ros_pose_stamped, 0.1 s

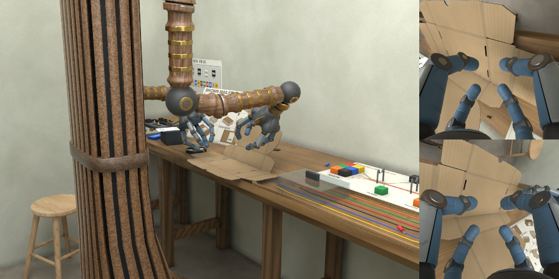R 439 -94 153, -18 65 -74, 45 72 53, 61, tips 0 -40 177, 39 0 177, 0 41 177, -39 0 177. L 415 221 76, 18 -62 -76, -67 49 -55, 53, tips 0 37 179, 37 0 179, 0 -36 178, -35 0 178. Base. Camera -650 -1582 594, 51 83 -23, 85 -52 -1
right_pose: {position: {x: 0.4395, y: -0.0935, z: 0.1529}, orientation: {x: -0.187, y: -0.913, z: -0.325, w: 0.163}}
right_gripper: {position: 0.0609}
right_thumb: {thumb_x: 0.0000, thumb_y: -0.0400, thumb_z: 0.1774}
right_index: {index_x: 0.0392, index_y: 0.0000, index_z: 0.1773}
right_middle: {middle_x: -0.0003, middle_y: 0.0405, middle_z: 0.1774}
right_ring: {ring_x: -0.0395, ring_y: -0.0003, ring_z: 0.1774}
left_pose: {position: {x: 0.4148, y: 0.2213, z: 0.0761}, orientation: {x: 0.371, y: -0.863, z: 0.340, w: 0.045}}
left_gripper: {position: 0.0530}
left_thumb: {thumb_x: 0.0000, thumb_y: 0.0369, thumb_z: 0.1789}
left_index: {index_x: 0.0369, index_y: -0.0001, index_z: 0.1786}
left_middle: {middle_x: -0.0001, middle_y: -0.0357, middle_z: 0.1783}
left_ring: {ring_x: -0.0353, ring_y: 0.0000, ring_z: 0.1784}
base: {forward: 0.0000, left: 0.0000, turn_left: 0.000}

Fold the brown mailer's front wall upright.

right_pose: {position: {x: 0.4401, y: -0.0857, z: 0.1478}, orientation: {x: -0.200, y: -0.915, z: -0.313, w: 0.156}}
right_gripper: {position: 0.0545}
right_thumb: {thumb_x: 0.0000, thumb_y: -0.0386, thumb_z: 0.1777}
right_index: {index_x: 0.0369, index_y: 0.0000, index_z: 0.1772}
right_middle: {middle_x: -0.0003, middle_y: 0.0377, middle_z: 0.1772}
right_ring: {ring_x: -0.0363, ring_y: -0.0003, ring_z: 0.1774}
left_pose: {position: {x: 0.4041, y: 0.2136, z: 0.0773}, orientation: {x: 0.374, y: -0.864, z: 0.337, w: 0.018}}
left_gripper: {position: 0.0459}
left_thumb: {thumb_x: 0.0000, thumb_y: 0.0330, thumb_z: 0.1792}
left_index: {index_x: 0.0319, index_y: -0.0001, index_z: 0.1780}
left_middle: {middle_x: -0.0001, middle_y: -0.0316, middle_z: 0.1777}
left_ring: {ring_x: -0.0312, ring_y: 0.0000, ring_z: 0.1778}
base: {forward: 0.0001, left: -0.0001, turn_left: 0.000}
